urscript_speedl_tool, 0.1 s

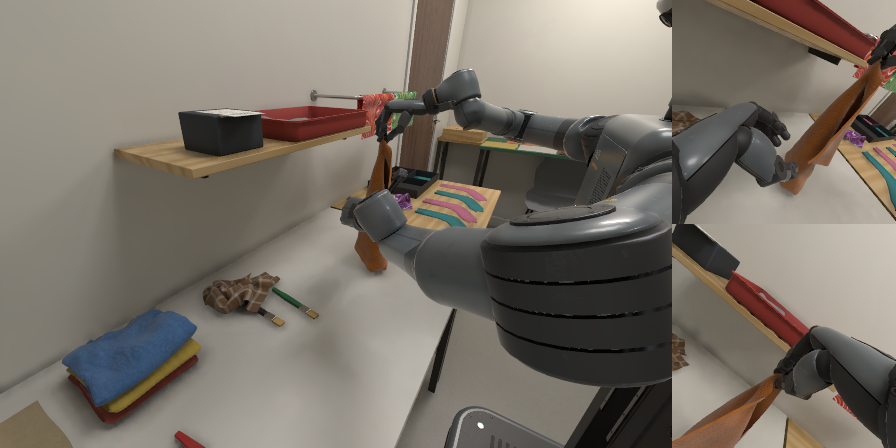R 134 142 850, -40 90 19, -82 -44 36, 0, tips 15 38 124, 24 51 125, 6 53 125, -13 48 121. L 95 305 678, 49 56 67, 81 0 -59, 36, tips 17 -23 123, 26 -75 124, 6 -75 125, -15 -75 121. Base. Camera 1317, 1 43 90, 100 -2 0

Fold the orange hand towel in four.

speedl(in_tool([0.000, 0.000, 0.000, 0.00, 0.00, 0.00]), a=5) # right
rq_move(255) # right
set_thumb([0.000, 0.000, 0.000]) # right
set_index([0.000, 0.000, 0.000]) # right
set_middle([0.000, 0.000, 0.000]) # right
set_ring([0.000, 0.000, 0.000]) # right
speedl(in_tool([0.016, 0.009, 0.080, 0.10, 0.15, -0.05]), a=5) # left
rq_move(173) # left
set_thumb([0.000, 0.000, 0.000]) # left
set_index([-0.002, 0.018, 0.000]) # left
set_middle([0.000, 0.017, -0.005]) # left
set_ring([0.000, 0.000, 0.000]) # left
set_base([0.000, 0.000, 0.00])
